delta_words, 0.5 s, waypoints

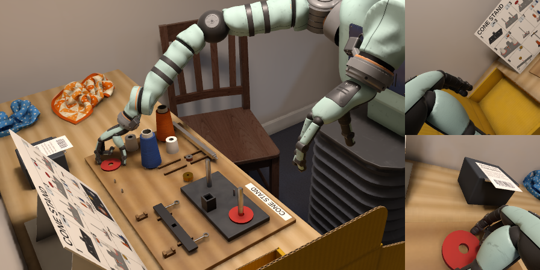R -313 724 1007, -6 92 -38, -99 0 14, 42, tips 13 0 104, 13 72 105, 5 37 62. L 161 388 538, 0 100 0, 89 0 46, 81, tips 13 10 103, 18 -89 104, 3 -90 105. Base. Camera 747, -3 54 84, 100 6 0

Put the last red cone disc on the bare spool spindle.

R right 2 down 4 near 1 tipaway 0 close 30t500523499i501479498m500500495 L left 1 tipaway 0 B500501500
